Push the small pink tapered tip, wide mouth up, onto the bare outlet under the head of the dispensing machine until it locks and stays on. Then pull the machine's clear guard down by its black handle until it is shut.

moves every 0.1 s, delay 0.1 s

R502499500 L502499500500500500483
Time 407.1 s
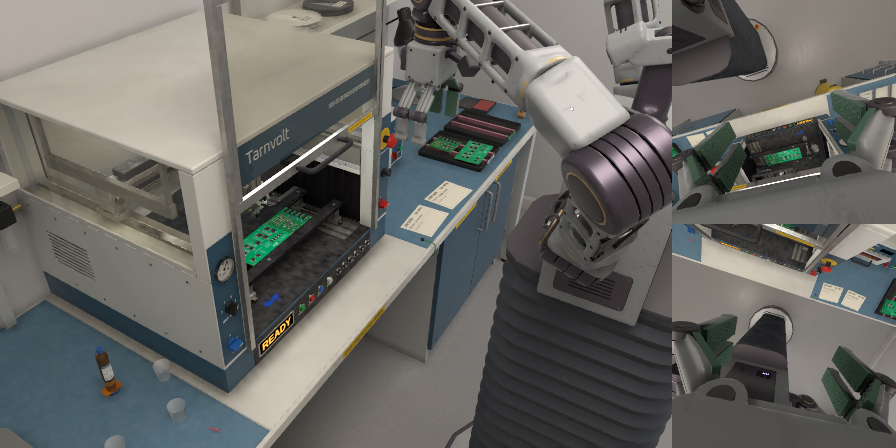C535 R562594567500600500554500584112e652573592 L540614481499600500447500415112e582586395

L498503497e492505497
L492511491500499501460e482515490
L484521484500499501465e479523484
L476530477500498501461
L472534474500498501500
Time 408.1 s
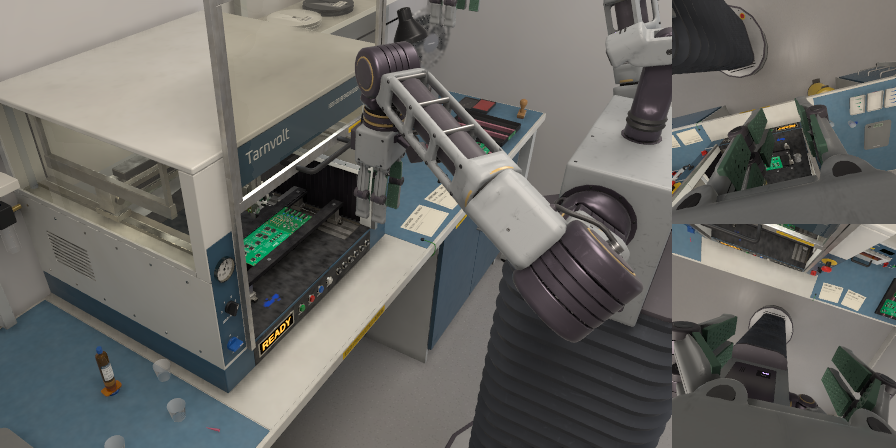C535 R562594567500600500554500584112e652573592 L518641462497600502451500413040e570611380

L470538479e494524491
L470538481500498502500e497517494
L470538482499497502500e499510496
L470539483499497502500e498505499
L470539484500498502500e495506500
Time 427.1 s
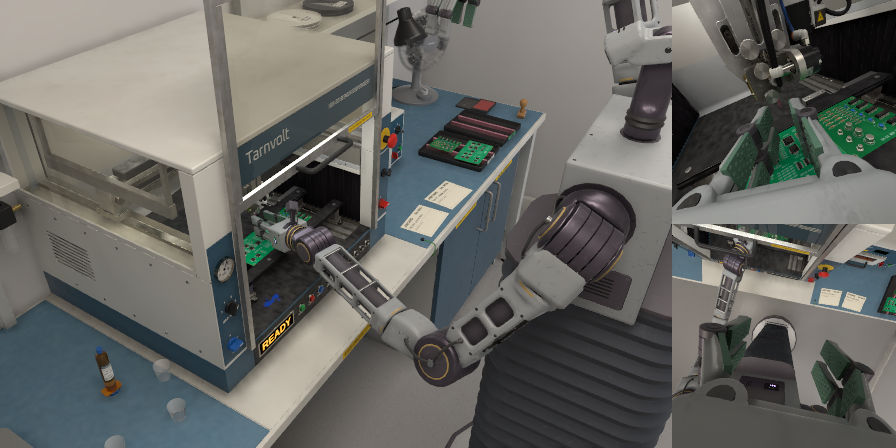C535 R559599565491599505564502576078e654574595 L453728575438524575577500564026e558728458

R483526484505520516500e495504508 L528489462500501500500
R483526485503520517500e493505506 L528491459500502499500
R483527484502520518500e491505505 L527491458500502499500
R483527484502519519500e488506504 L525493457498504499500
R483526485501518519500e486504501 L525492457497507498500
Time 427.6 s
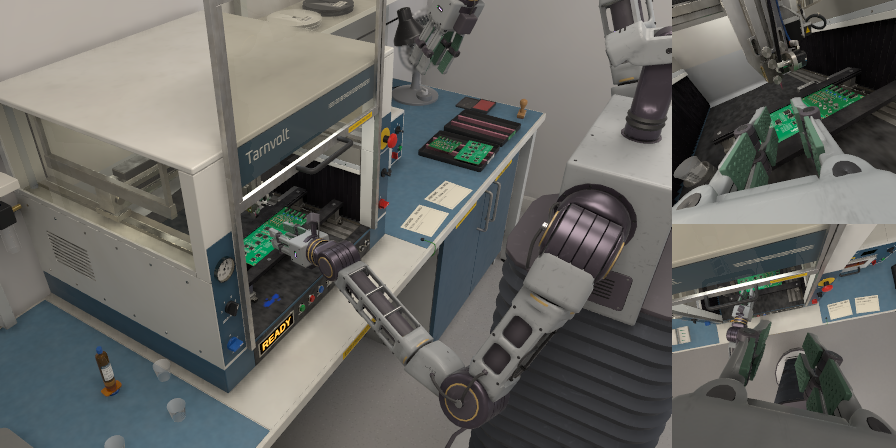C535 R549614556466592521585521548044e652576598 L468724555439525576578499563029e568732436

R482526486499517520500e487502497 L524493457496510497500e500481445
R483525487499516520500e485501494 L523493458496512497500e506483455
R483523489498515519500e485500489 L519494459496513496500e507485463
R483521491497514519500 L514496460495513496500e508488472
R482521492497513519500 L508497459495513497500e509492480
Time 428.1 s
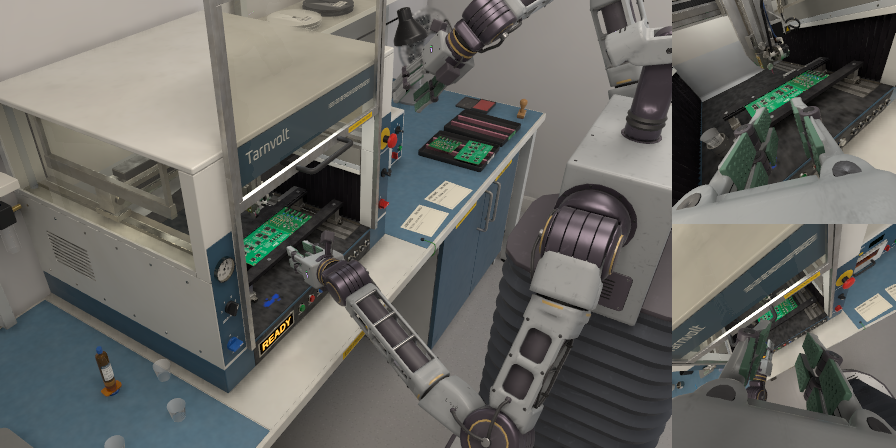C535 R538628548444576534583552520044e645576595 L480721532455533583588499548029e572724410

R481522492496513520500 L504498456496513497500e504488479
R480523492496513522500e480499475 L501499453496513496500e499483476
R479522492495512522500e471507483 L500498451496514496500e496482479
R478524491494511523500e461516490 L500498454496514496500e496485484
R476527491494510523500e458518485 L500498460497512497500
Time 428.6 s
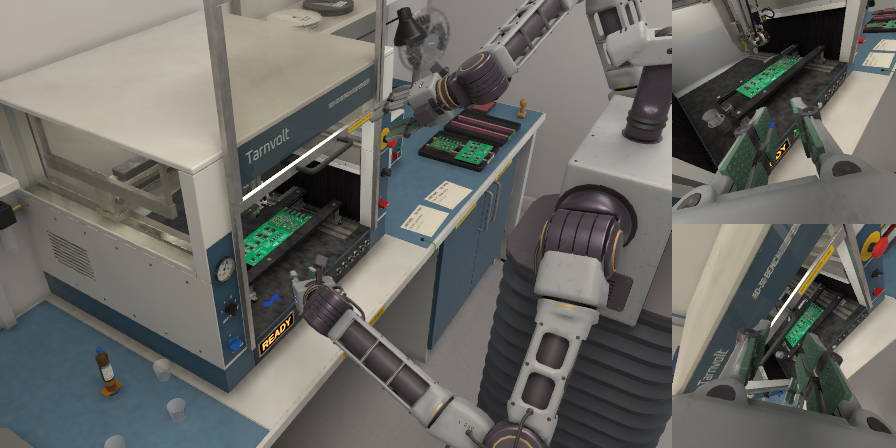C535 R527641542429554544559580496044e636575582 L483721507479543588597496526029e575717397

R472529492494508521500 L500498468497510498500
R468530494496506516500 L501498476498507498500
R467527500498503509500 L501498483499505498500
R469519509499501504500 L501498492
R474510515
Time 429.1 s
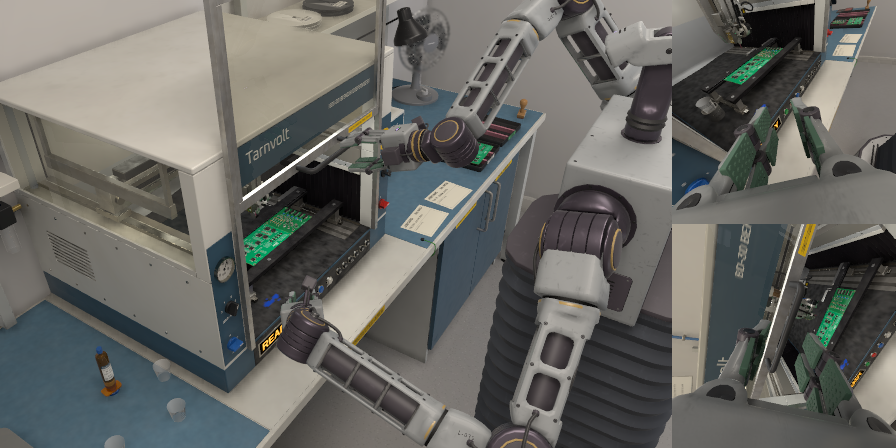C535 R508658538421535550530594482044e613587571 L483721491495547588599492510029e573712392

R481505516500500501500
R489502512
R496499505 L502498499
hold
hold
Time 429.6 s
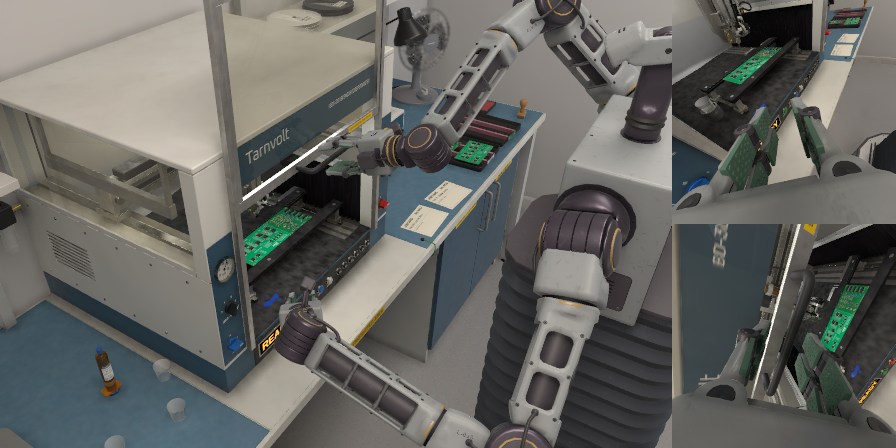C535 R500661544421534550529594482044e610590572 L483721491496547588599492509029e574712392

R502499501
hold
hold
R503498502 L501497502
R503497502
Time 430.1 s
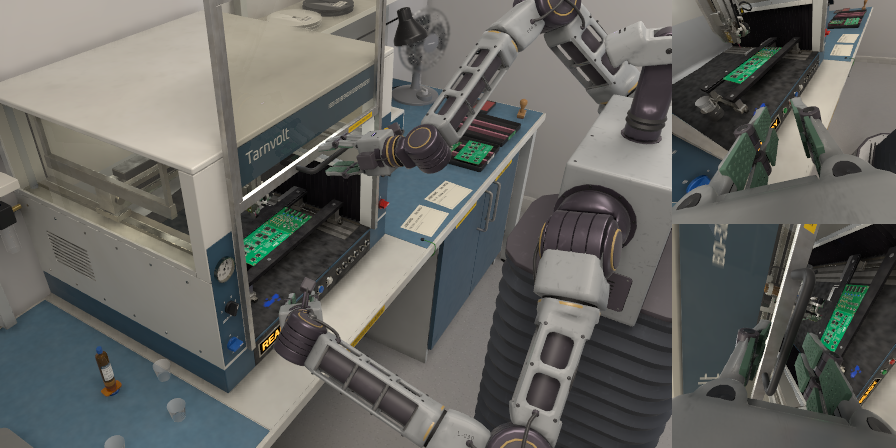C535 R500661544421534550529594482044e610590572 L483721491496547588599492509029e573712392

hold
hold
hold
R502498500500500500464
L502498501
hold
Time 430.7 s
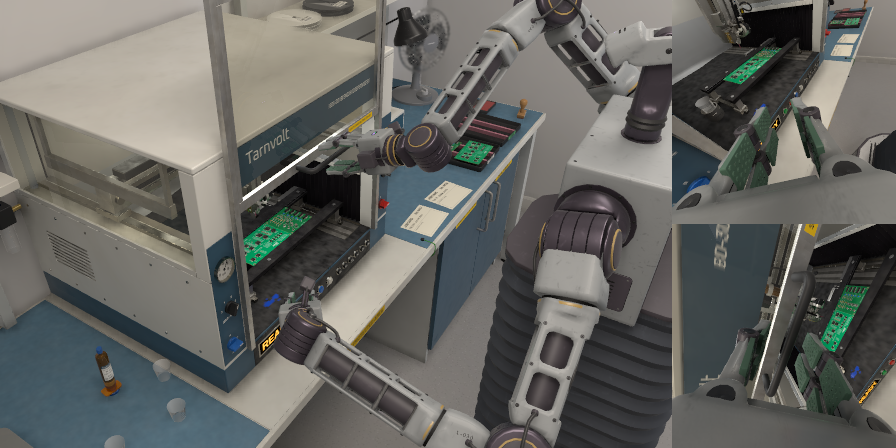C535 R500661544421534550529594482043e610590573 L483721491496547588599492509029e573712392

R502499501
R502496501
hold
R502499501
R502506501501500501496
R502517501
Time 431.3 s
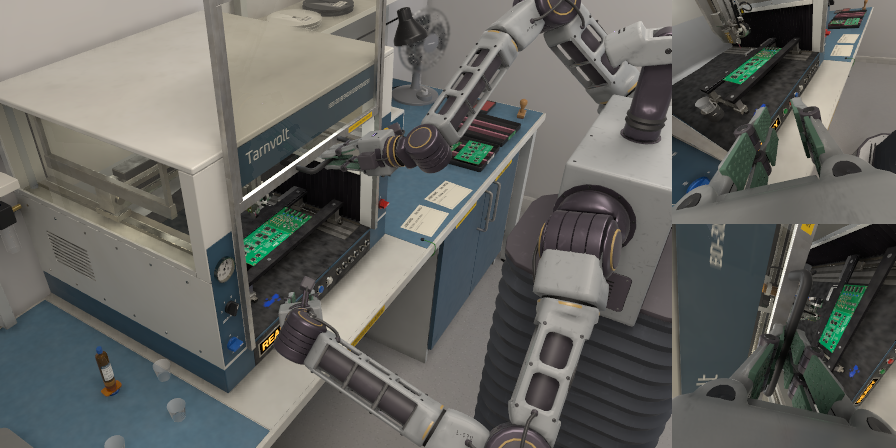C535 R500662544421534550529594481011e610590573 L483721491496547588599492509029e573712392

R502532501500500499500e482522506
R502543501e478528507
R502552501e477528499
R502557501e476528492
R502559501e477530490
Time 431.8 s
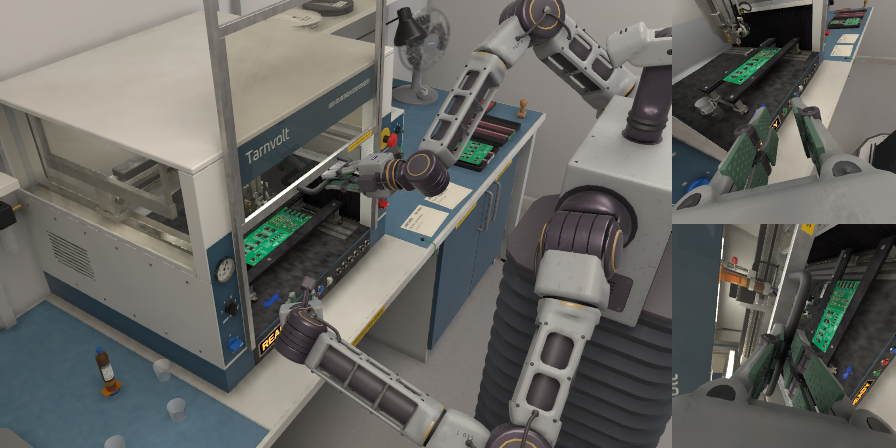C535 R500680544420532551527595482011e600602572 L483721491496547588599492509029e573712392

R502559501
R502559501
R502557501
R502553500e482541500
R502549500e484544505
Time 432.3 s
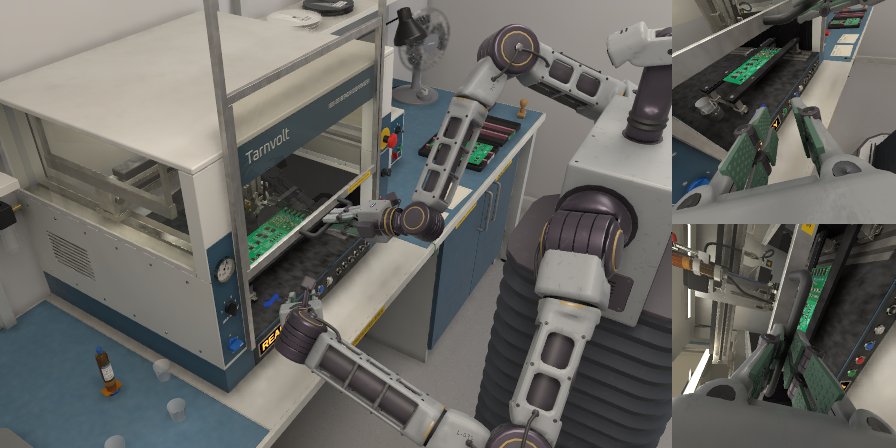C535 R500707544420532551527595482011e591616567 L483721491496547588599492509029e573712392

R502549500e487540499
R502549500e489540497
R502547500e492544506
R502545499e495550514
R502541499e498549515
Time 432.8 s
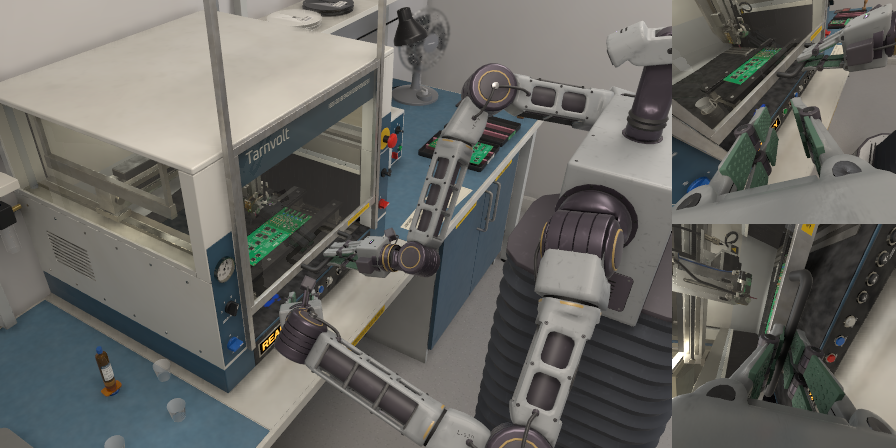C535 R500734544420532551527595482011e584643570 L483721491495547588599492509029e573712392

R502534499499499499500e500542511 Le499500501
R502527499e501533506
R502521499e502524505
R502513499e502514504
Re501508502
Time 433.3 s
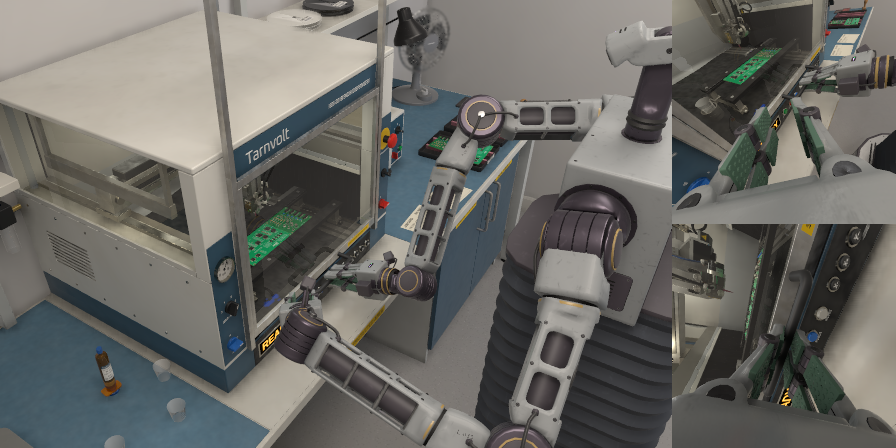C535 R500748544421533551527595482011e585658574 L483721491496547588599492509029e573712392

hold
R502502499499499499500
hold
hold
R502504499e501509503
R502505498e502512505
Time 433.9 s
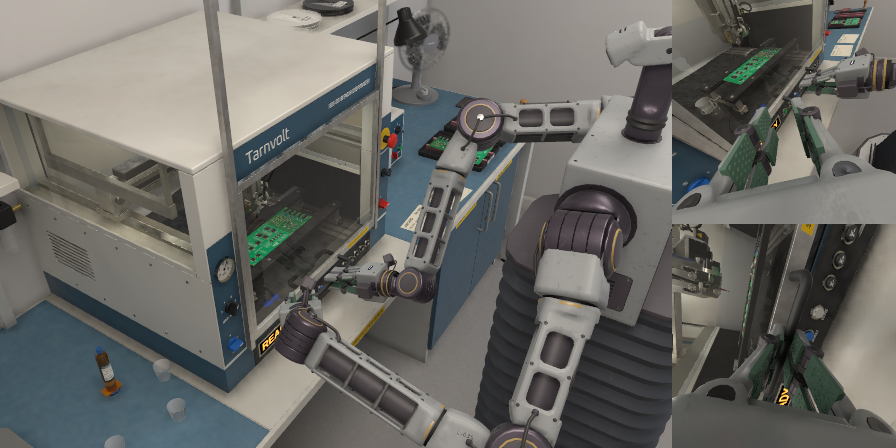C535 R500749544421533551528594482011e585659574 L483721491496547588599492509029e573712392

R502506498e502513504
R502505498e503511506
R502505498e503511505
R502506498e503512505
R502505498e503512504
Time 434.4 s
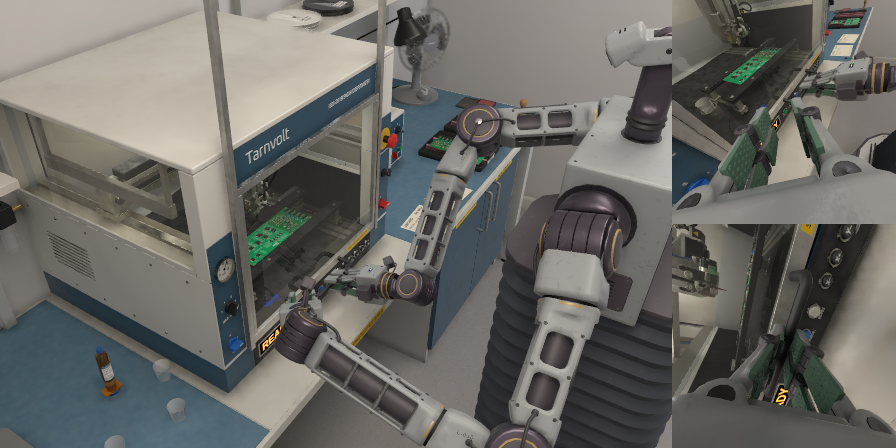C535 R500751545421533551528594482011e586665578 L483721491496547588599492509029e573712392

R502506498e502510502
R502505498e501506499
R502506498e501506499
R502505498
R502507498
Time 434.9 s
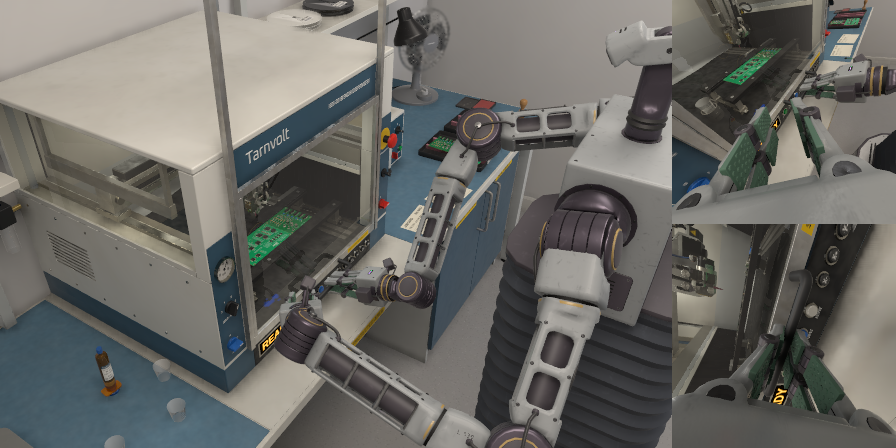C535 R500752545421533551527595482011e587667578 L483721491496547588599492509029e573712392

R502508498
R501499499499500499500
hold
hold
hold
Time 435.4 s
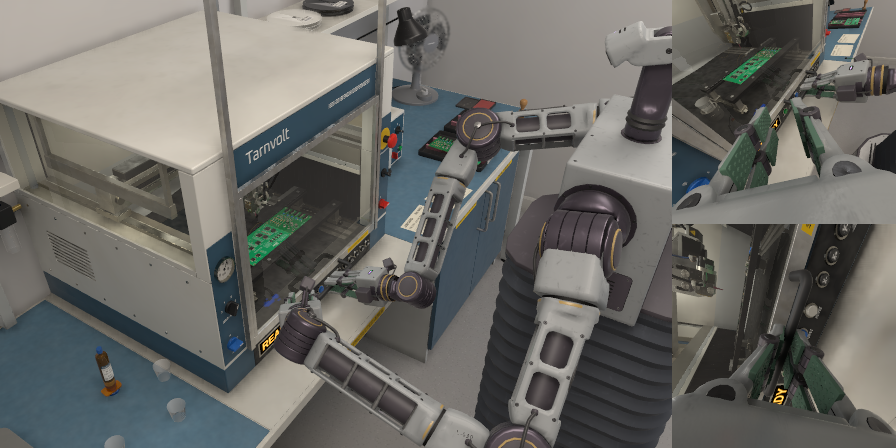C535 R500752545421533551528594482011e587667578 L482721491496547588599492509029e573712392

hold
hold
R502499498499499499528
hold
hold
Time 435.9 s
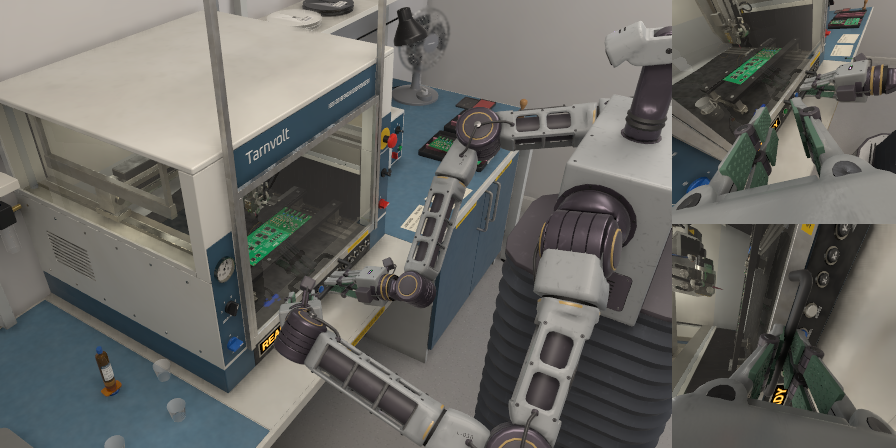C535 R500752544421534551529594482014e587667579 L483721491496547588599492509029e573712392

hold
hold
hold
R505497498
R511493494
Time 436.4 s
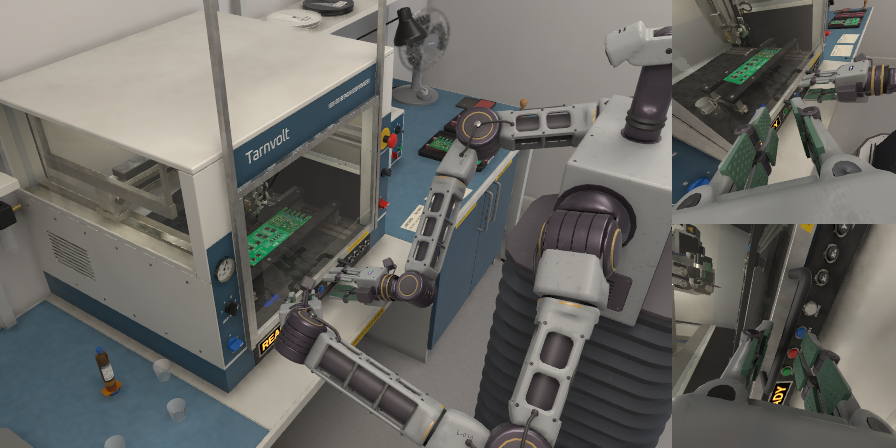C535 R500752544421534550529594482040e587667579 L483721491496547588599492509029e573712392

R519489489
R527485484
R528485483
R523487486
R514491492
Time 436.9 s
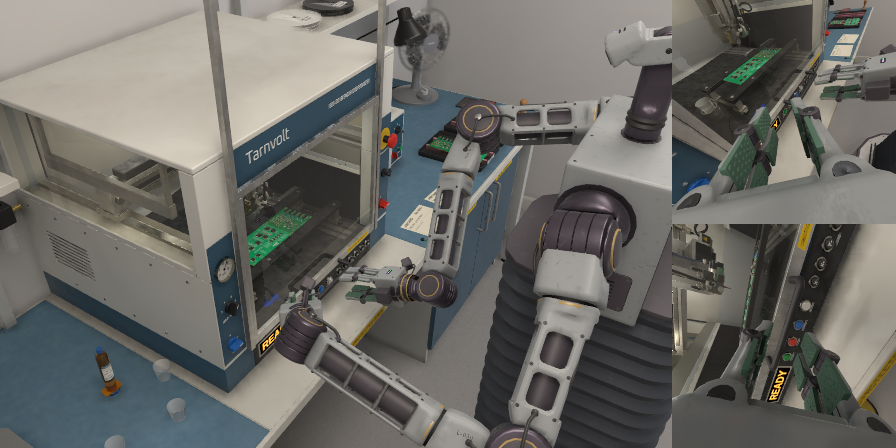C535 R512746536420534550529594481040e586663580 L483721491496547588599492509029e573712392

R507496497
hold
hold
hold
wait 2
R501498499
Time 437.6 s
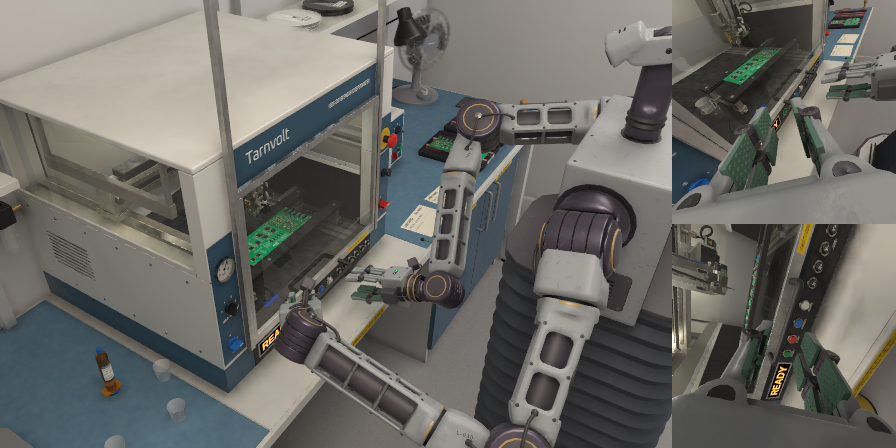C535 R514745535421534550529594482040e586662580 L483721491496547588599492509029e573712392

R501498498
R501498499
hold
hold
hold
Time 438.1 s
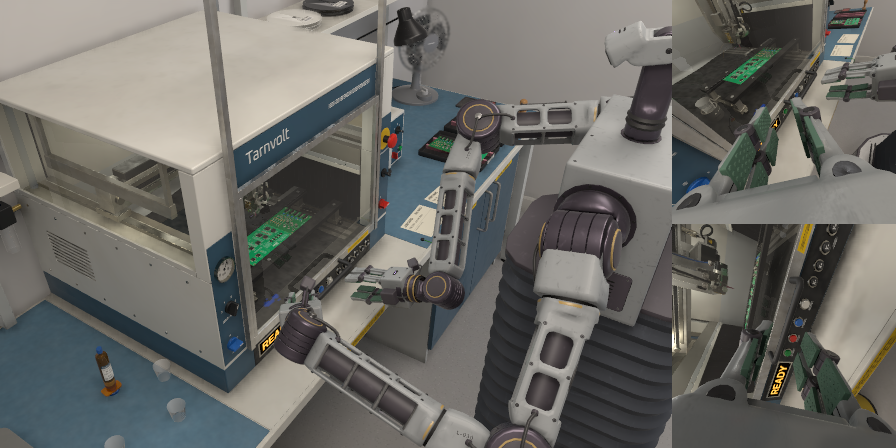C535 R514745535421534550529594482040e586662579 L483721491496547588599492509029e573712392

hold
hold
hold
hold
hold
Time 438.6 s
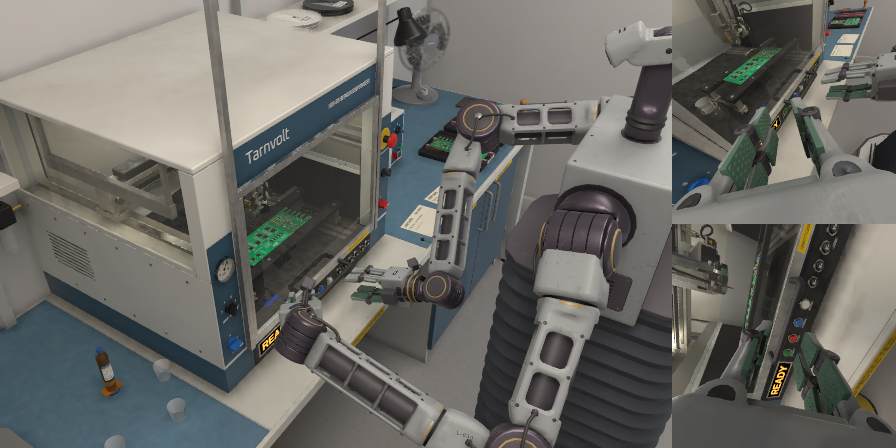C535 R514745535421534550529594482040e586662579 L483721491496547588599492509029e573712392

done
